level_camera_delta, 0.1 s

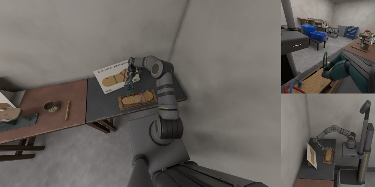R -68 623 392, 35 80 -49, -81 0 -58, 0, tips 13 31 105, 14 42 105, 6 37 55. Base. Camera 740, 0 86 51, 100 0 0

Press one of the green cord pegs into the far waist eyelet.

R500533500494485494500t501509497i501492498m500500501 B500500500
